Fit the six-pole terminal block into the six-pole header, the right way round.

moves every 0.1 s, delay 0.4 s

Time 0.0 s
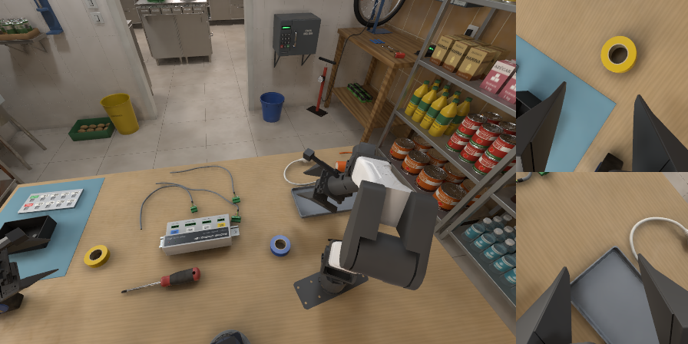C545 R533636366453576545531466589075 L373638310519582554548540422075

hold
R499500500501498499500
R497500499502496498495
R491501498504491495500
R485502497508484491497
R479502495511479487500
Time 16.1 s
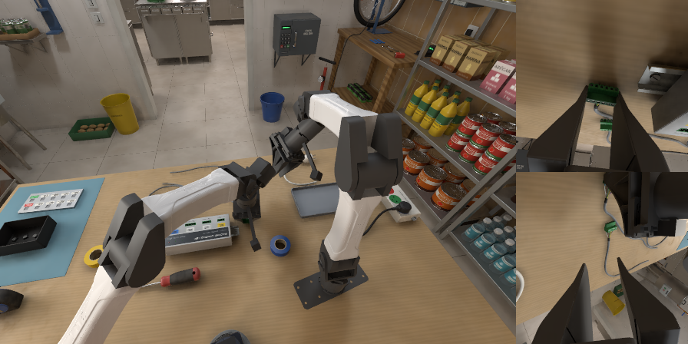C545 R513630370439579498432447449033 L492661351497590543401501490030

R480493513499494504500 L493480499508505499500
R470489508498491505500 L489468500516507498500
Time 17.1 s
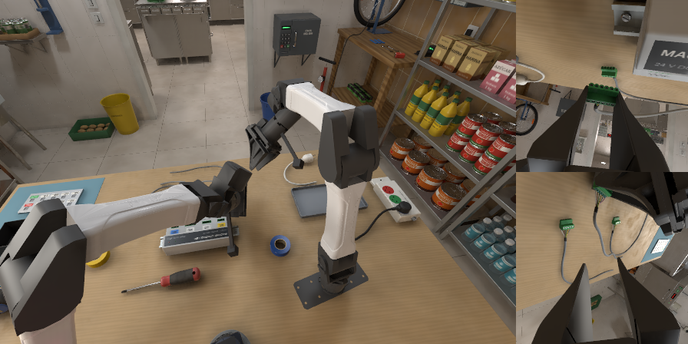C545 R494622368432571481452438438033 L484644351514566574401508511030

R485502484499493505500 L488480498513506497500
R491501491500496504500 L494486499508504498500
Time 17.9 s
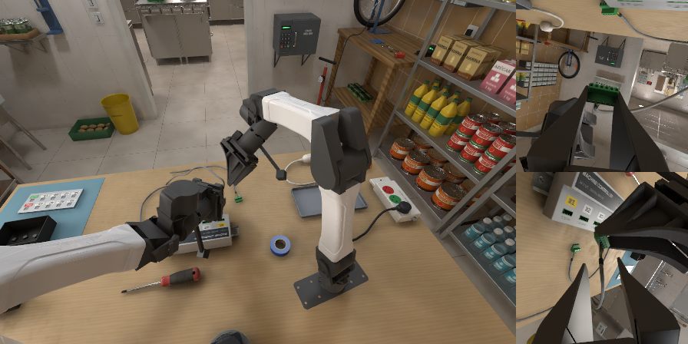C545 R480623354432563464472432433033 L473631349531533589405505531030

R496498495501500503500
R493502493501500505500
R490505491501499507500
R486507490501499508500
R484509489501499506500
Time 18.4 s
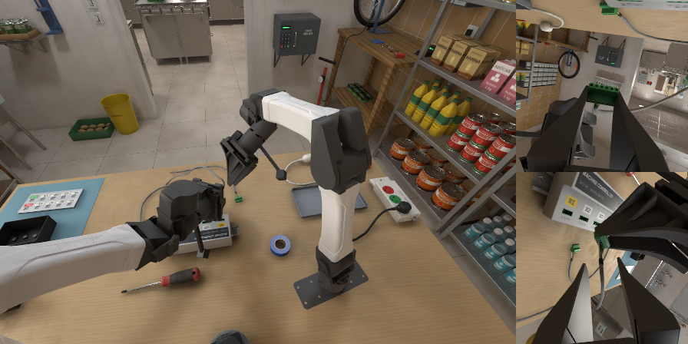C545 R480623354431563464473431432033 L473631349531533589405505531030

R486509490
R488509492501500501500
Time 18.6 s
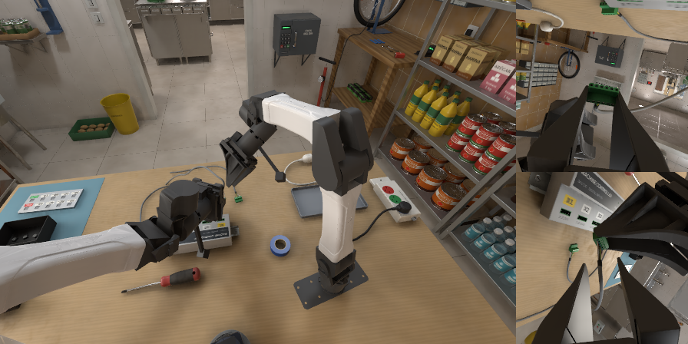C545 R479624353429561464475431432033 L473631349531533589405505531030

R491506494
R494503496
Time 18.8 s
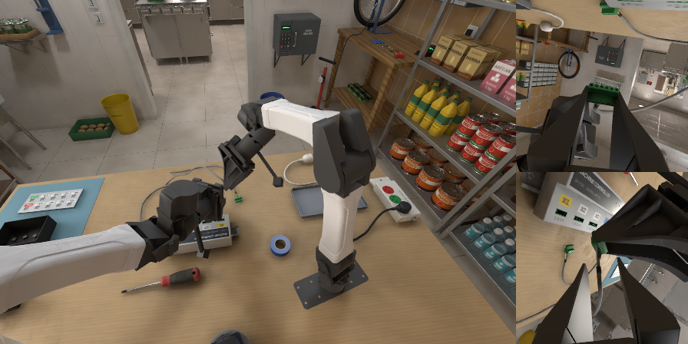C545 R476626351427558464478431431033 L473631349531533589405505531030

R497501498
hold
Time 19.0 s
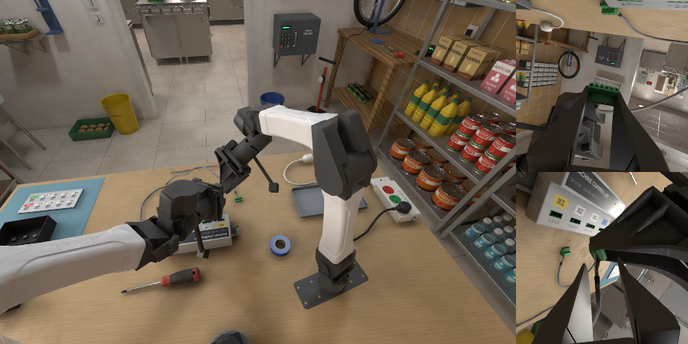C545 R473628350426558464479431431033 L473631349531533589405505531030

hold
hold
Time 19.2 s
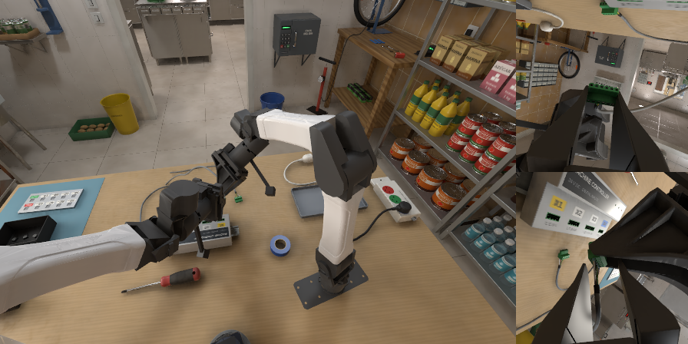C545 R472630349426557464479431431033 L473631349531533589405505531030

R501504501500501500500
R502507503
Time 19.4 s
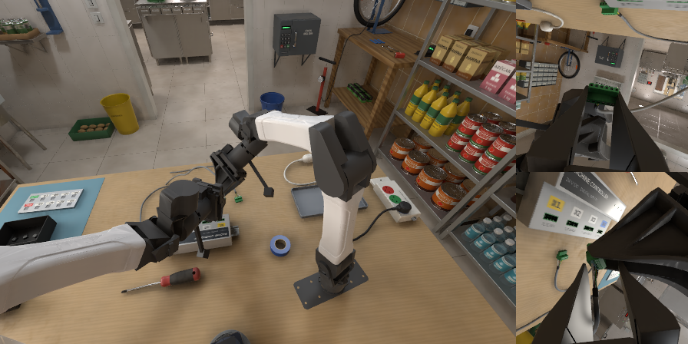C545 R471630349426557464479431431033 L473631349531533589405505531030

R501506501499500500500
R500503500
hold
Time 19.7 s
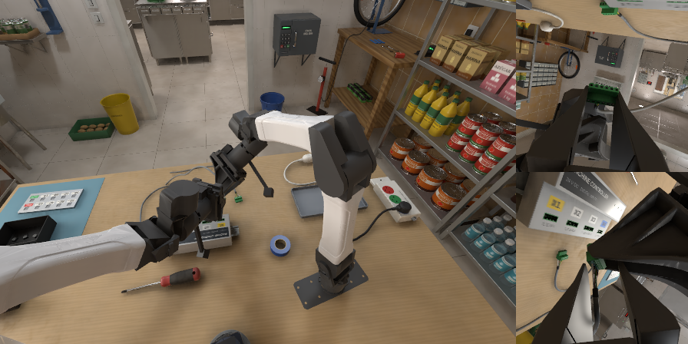C545 R471630349426557464479431431033 L473631349531533589405505531030

hold
R500503500499500500467
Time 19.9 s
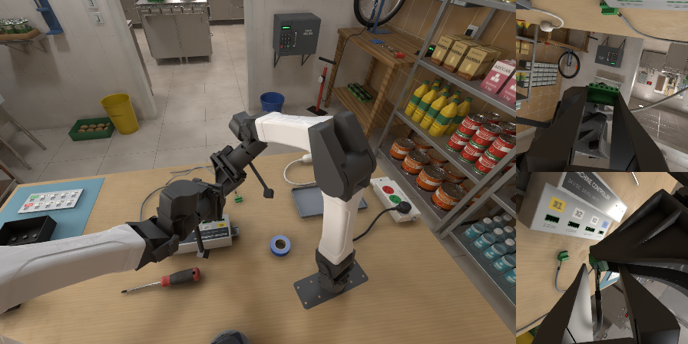C545 R471631349426557465479431431033 L473631349531533589405505531030

hold
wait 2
L499495500502500499520
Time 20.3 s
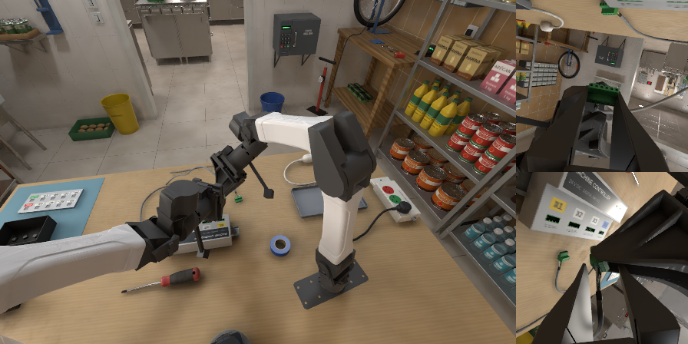C545 R471631349426557465479431431032 L473631349531533589405505531030

R500502500499500500500
hold
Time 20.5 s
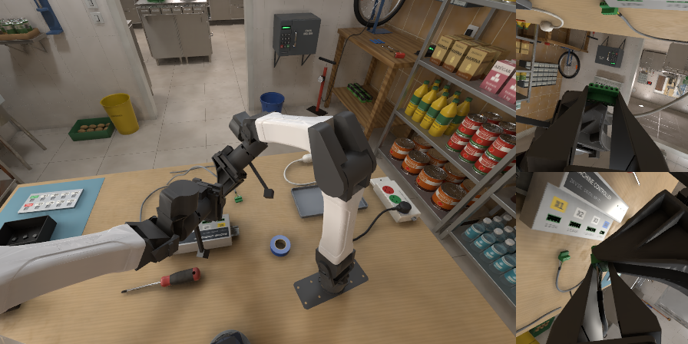C545 R471631349426557465479431431014 L473631349531533589405505531030

hold
L498494497
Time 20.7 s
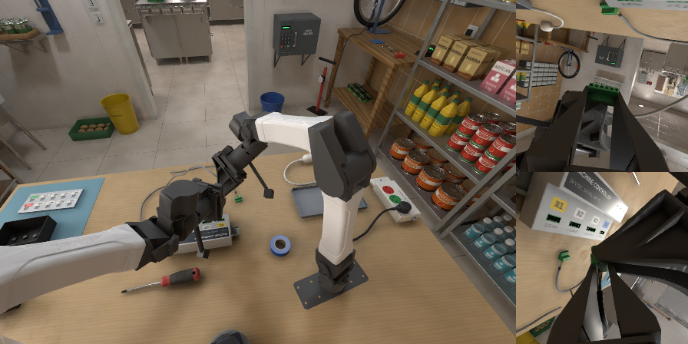C545 R471631349426557465479431431014 L473631349531533589405505531030

L496492491501500500500
L489490481499502501500
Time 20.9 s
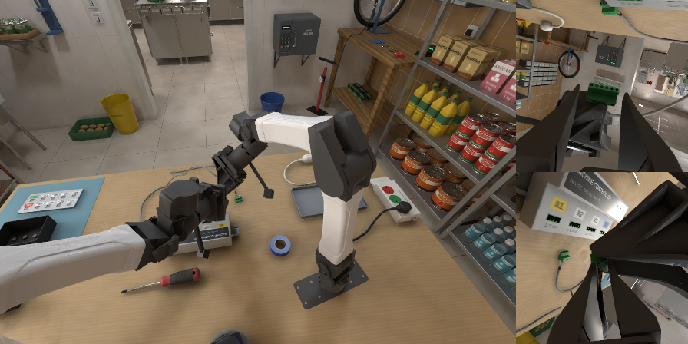C545 R471631349426557465479431431014 L473631349531533589405505531050

L483488469495505504500
R498502499500500500500 L477485458491508507500
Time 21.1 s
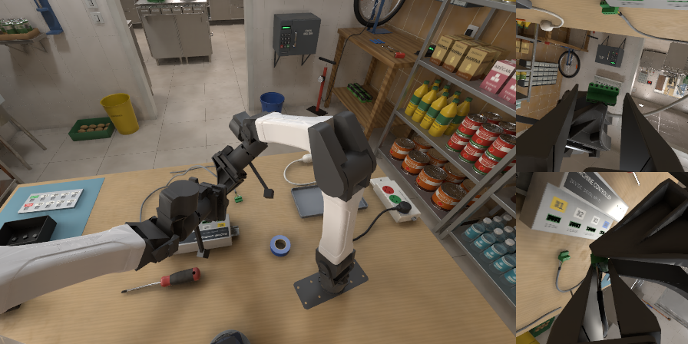C545 R471631349426557465479431431014 L473631349531532589405505531050

R496503498502499500500 L470483451487511509500
R493505498505497499500 L464484448485512510500
